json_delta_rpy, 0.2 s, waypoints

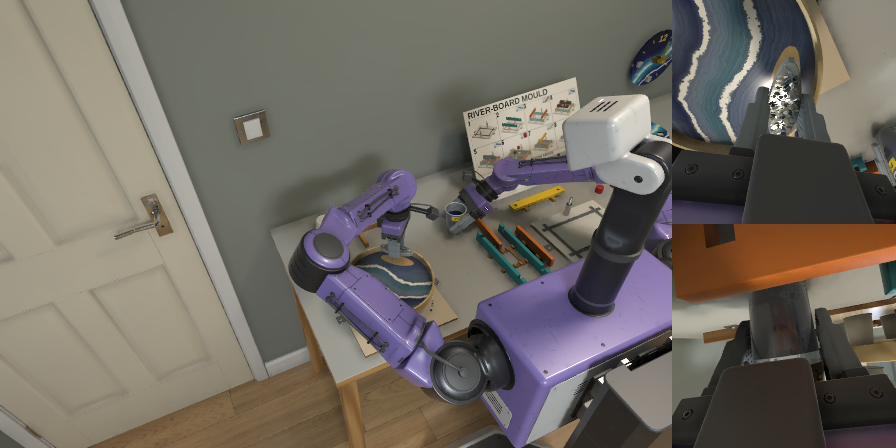R 597 -105 861, 12 76 -64, -99 15 0, 58. L 500 125 949, 0 0 -100, 72 -69 0, 29. Base. Camera -248 507 1842, 70 -21 -69, -37 -92 -10

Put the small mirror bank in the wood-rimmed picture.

{"right": {"position": {"x": 0.1, "y": 0.0, "z": 3.9}, "rotation": {"roll": 0.0, "pitch": 0.1, "yaw": 0.0}, "grip": 0.59}, "left": {"position": {"x": 0.0, "y": -0.9, "z": -3.5}, "rotation": {"roll": 0.0, "pitch": 0.0, "yaw": -0.7}, "grip": 0.24}, "base": {"forward": 0.2, "left": 0.0, "turn_left": 0.0}}
